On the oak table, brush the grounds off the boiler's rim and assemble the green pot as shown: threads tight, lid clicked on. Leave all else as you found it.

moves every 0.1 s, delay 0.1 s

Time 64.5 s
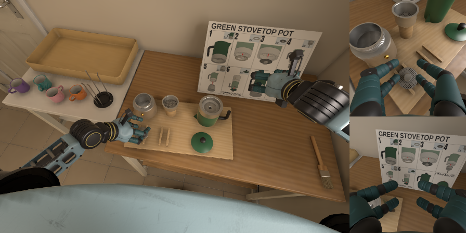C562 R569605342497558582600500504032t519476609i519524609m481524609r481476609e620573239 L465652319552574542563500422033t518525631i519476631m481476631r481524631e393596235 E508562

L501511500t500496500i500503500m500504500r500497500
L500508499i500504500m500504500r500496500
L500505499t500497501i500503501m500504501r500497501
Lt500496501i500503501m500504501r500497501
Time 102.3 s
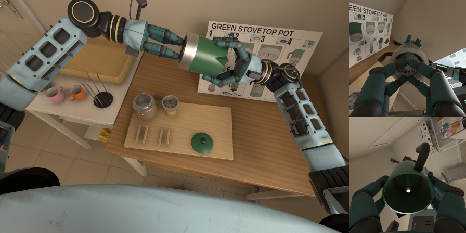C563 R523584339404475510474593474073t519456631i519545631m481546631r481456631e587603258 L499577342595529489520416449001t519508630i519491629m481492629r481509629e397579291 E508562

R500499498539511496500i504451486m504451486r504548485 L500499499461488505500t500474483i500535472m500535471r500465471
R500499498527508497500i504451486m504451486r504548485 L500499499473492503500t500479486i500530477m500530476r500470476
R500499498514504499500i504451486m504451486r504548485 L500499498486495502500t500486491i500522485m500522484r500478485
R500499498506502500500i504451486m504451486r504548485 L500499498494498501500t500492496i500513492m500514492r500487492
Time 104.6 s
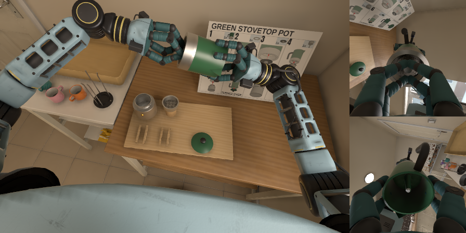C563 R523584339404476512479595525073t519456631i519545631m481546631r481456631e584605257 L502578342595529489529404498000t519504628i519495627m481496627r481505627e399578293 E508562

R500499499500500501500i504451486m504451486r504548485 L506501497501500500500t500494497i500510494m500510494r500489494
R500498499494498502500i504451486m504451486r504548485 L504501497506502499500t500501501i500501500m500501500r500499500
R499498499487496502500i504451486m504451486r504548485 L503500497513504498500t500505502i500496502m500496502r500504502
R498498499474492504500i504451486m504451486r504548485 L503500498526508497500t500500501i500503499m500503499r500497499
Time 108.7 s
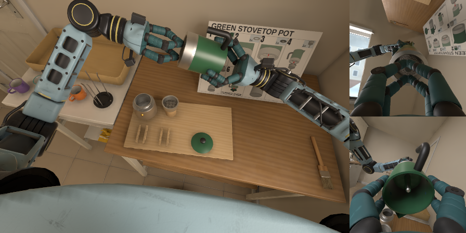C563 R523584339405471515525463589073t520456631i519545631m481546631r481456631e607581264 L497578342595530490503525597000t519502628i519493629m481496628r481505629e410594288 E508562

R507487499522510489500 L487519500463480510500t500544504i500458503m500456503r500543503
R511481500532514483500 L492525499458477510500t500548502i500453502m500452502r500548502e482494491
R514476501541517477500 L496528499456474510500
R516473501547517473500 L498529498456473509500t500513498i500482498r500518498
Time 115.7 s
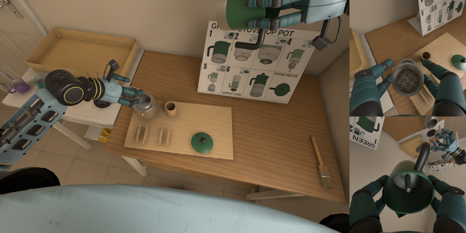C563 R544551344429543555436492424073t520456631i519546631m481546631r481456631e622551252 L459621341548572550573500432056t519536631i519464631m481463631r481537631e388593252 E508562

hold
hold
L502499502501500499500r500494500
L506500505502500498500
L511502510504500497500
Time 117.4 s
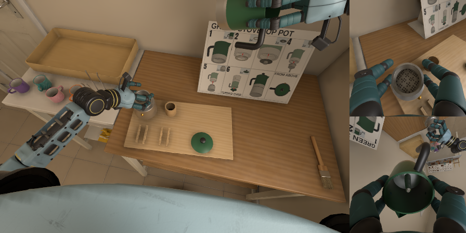C563 R544551344429543555436492424073t520456631i519546631m481546631r481456631e622551252 L466637348553563557573501432056t519536631i519464631m481463631r481537631e396601252 E508562

L500506499
L500504499
Lm500508499
L499501499
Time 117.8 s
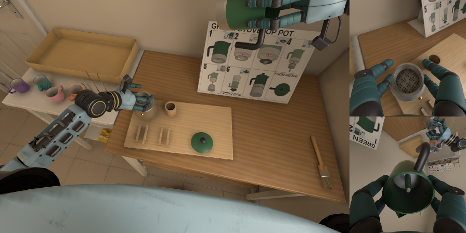C563 R544551344429543555436492424073t520456631i519546631m481546631r481456631e622551252 L466639348553563557573501432056t519536631i519464631m481463631r481537631e397602252 E508562

hold
hold
Lt500512500i500488500m500495500r500505500
Lt500515500i500485500m500489500r500510500
Lm500487500r500512500
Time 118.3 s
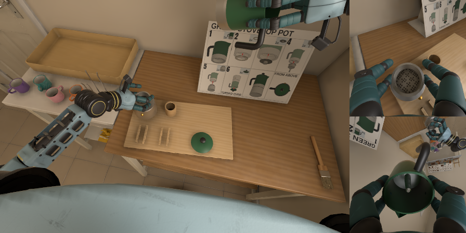C563 R544551344429543555436492424073t520456631i519546631m481546631r481456631e622551252 L466639348553563557573501432061t519539631i519462631m481463631r481538631e397602252 E508562

Lm500488500r500511500
Lm500493500
Lm500497500r500503500
hold
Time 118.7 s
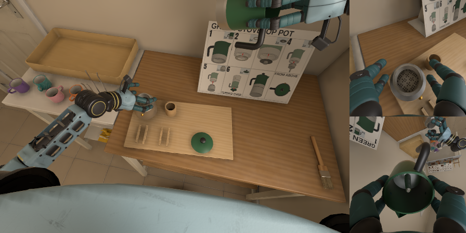C563 R544551344429543555436492424073t520456631i519546631m481546631r481456631e622551252 L466639348553563557573501432085t519551631i519449631m481449631r481550631e397602251 E508562

hold
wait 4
Lt500512500i500488500m500489500r500511500
Lt500513501i500485500m500485500r500515500
Lt500512500
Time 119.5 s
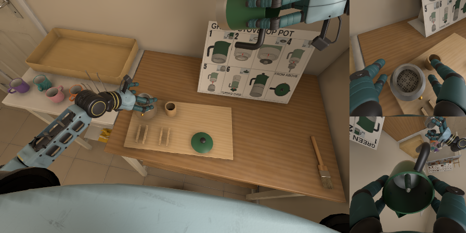C563 R544551344429543555436492424073t520456631i519546631m481546631r481456631e622551252 L466639348553563557573501432104t519560631i519440631m481441632r481559631e397602252 E508562

hold
hold
Lt500501500
L499499498501499499500
L498499496502498498500
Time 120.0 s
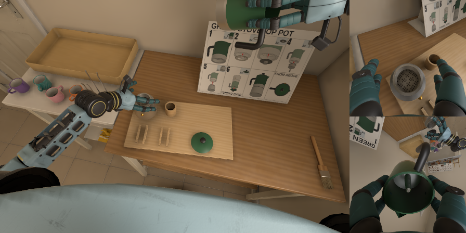C563 R544551344429543555436492424073t520456631i519546631m481546631r481456631e622551252 L466639348553563557573501432112t519566631i519434631m481434631r481566631e397602251 E508562

L497500493503497498500
L495503489505496497500
L494507487507494495500
L494511487508493494500
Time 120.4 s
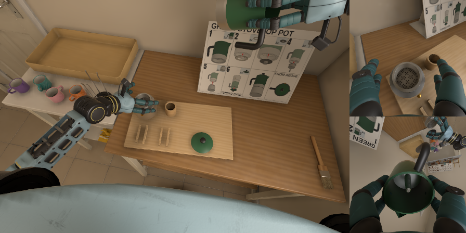C563 R544551344429543555436492424073t520456631i519546631m481546631r481456631e622551252 L465640345552558563576501435112t519566631i519434631m481434631r481566631e397602245 E508562

L495514489509492494500
L496517491509492494500
L497519493509492494500
L498520495509492494500
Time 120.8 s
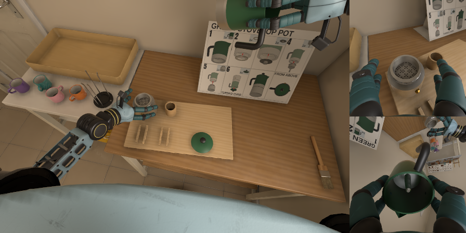C563 R544551344429543555436492424073t520456631i519546631m481546631r481456631e622551252 L463645343550548572582502442112t519566631i519434631m481434631r481566631e400603238 E508562

L499521498509492494500
L500521501509493494500
L502519503509493494500
L503516506508493494500
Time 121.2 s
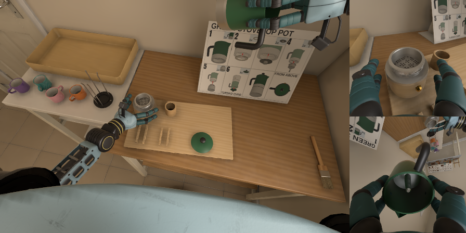C563 R544551344429543555436492424073t520456631i519546631m481546631r481456631e622551252 L463652343546536581586501450112t519566631i519434631m481434631r481566631e405606234 E508562

L503512506507494495500t500495500i500505500m500505500r500495500
L503508505505496496500
L502505503503498498500t500496500i500505500r500495500
Lt500496500i500505500m500504500r500495500
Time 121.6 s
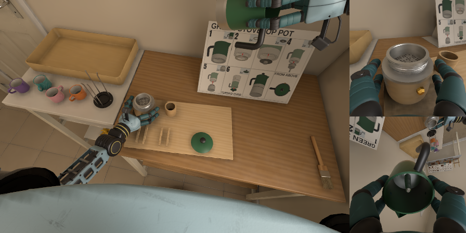C563 R544551344429543555436492424073t520456631i519546631m481546631r481456631e622551252 L464656346543526587590500456106t519561631i519439631m481438631r481561631e410609236 E508562

Lt500496500i500505500m500504500r500495500
Lt500496500i500505500m500504500r500495500
Lt500496500i500504500m500504500r500496500
Lt500496500i500504500m500504500r500496500
Lt500496500i500504500m500504500r500501500
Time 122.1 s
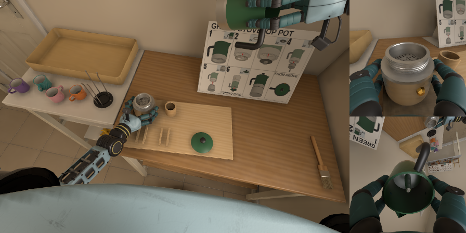C563 R544551344429543555436492424073t520456631i519546631m481546631r481456631e622551252 L464656346543526587590500456096t519556631i519445631m481443631r481556631e410609236 E508562

Lt500496500i500499500m500499500r500501500
Lt500501500i500501500m500501500r500498500
Lt500488501i500521501m500521502r500478502
Lt500475500i500541497m500542498r500458498
Lt500465497i500554490m500555492r500446491
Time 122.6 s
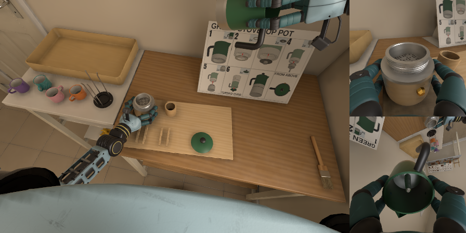C563 R544551344429543555436492424073t520456631i519546631m481546631r481456631e622551252 L464656346543526587590500456087t519551631i519448631m481446631r481554631e410609236 E508562

Lr500446491
Li500553490m500554491
R497501499503498498500 L499498499501500501500
R494504499507495494500 L498496499500501503500
R488510499514489487500 L496489500499504509500
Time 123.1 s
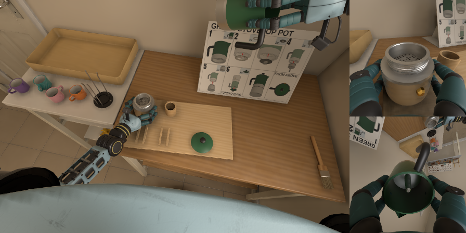C563 R543552344429543555437494423073t520456631i519546631m481546631r481456631e622552253 L464656346542527587590501456086t519550631i519448631m481446631r481553631e411609235 E508562

R481516498523482480500 L494481501497509517500
R474523498531474473500 L490473502496516527500
R470527498537469469500 L487466502495522536500e457478525
R467529498540466467500 L485463503494527540500e445466543
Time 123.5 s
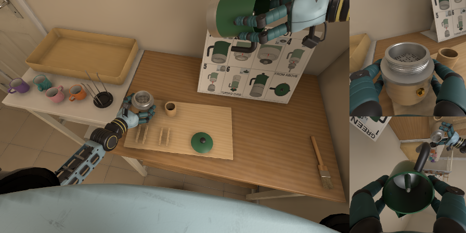C563 R538557344428546552455525415073t520456631i519546631m481546631r481456631e620554256 L463652346545538581584515447086t519550631i519448631m481446631r481553632e407607235 E508562

R466530498541465467500 L485464504494528538500
R467531498542464468500e486510523 L486470503494526532500
R468531498542462469500e485510523 L488477502495521523500
R468530498542461470500 L492485500497514515500
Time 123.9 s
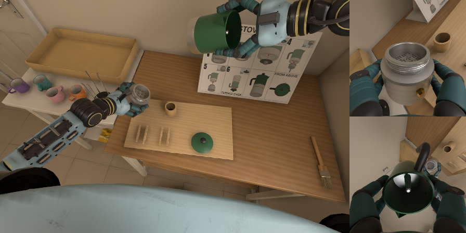C563 R526568344427552544510573432073t520456631i519546631m481546631r481456631e616558264 L458640347545564563549541423086t519550631i519448631m481446631r481553632e390595250 E508562

R468530497542460472500 L496491499
R468530497542460473500
R468530497542459475500
R468530498542458476500
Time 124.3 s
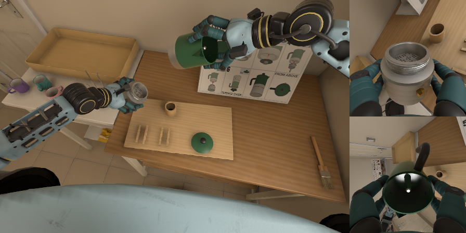C563 R515580344426558536559580492073t520457631i519546631m481546631r481456631e610562272 L456637347543571555533544417086t519550631i519448631m481446631r481553632e385588257 E508562

R468530499542457477500
R468530499542456478500
R468530499542455480500
R469531499542454482500
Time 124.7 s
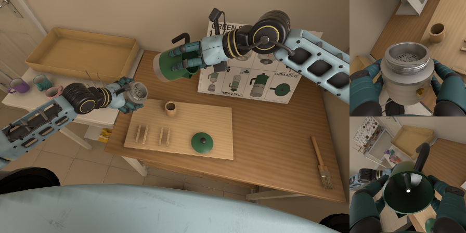C563 R503591344427563528564547561073t520457631i519546631m481546631r481456631e601566280 L456637347543571555534544417086t519550631i519448631m481446631r481553632e385588257 E508562

R469531499541454483500
R470529499540455485500 L501498498
R472527499537458486500
R477522500531464489500
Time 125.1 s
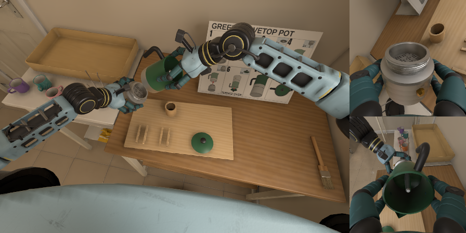C563 R490604344428568518513488598073t520456631i519545631m481546631r481456631e589571287 L456637347543571555534544417086t519550631i519448631m481446631r481553632e385588257 E508562

R483516500523473493500
R490509499514483496500
R496504498507492498500
hold
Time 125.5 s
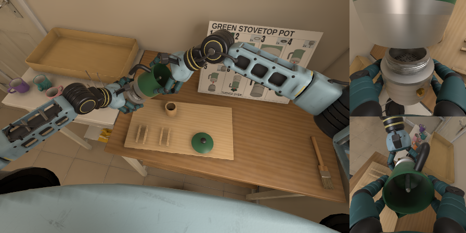C563 R484610344430570513482464592073t520456631i519545631m481546631r481456631e584572289 L456637347543571555534544417086t519550631i519448631m481446631r481553632e386588257 E508562

hold
hold
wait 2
R503499499 L502499499
hold
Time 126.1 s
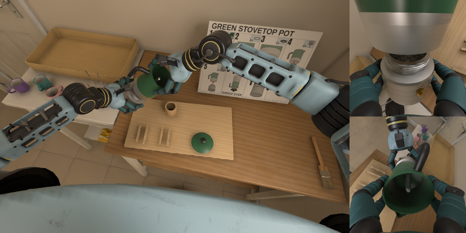C563 R484610344430570513479462590073t520456631i519545631m481546631r481456631e583572289 L456637347543571555534544417086t519550631i519448631m481446631r481553632e385588257 E508562

hold
hold
R501498498 L501498498
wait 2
R500500498
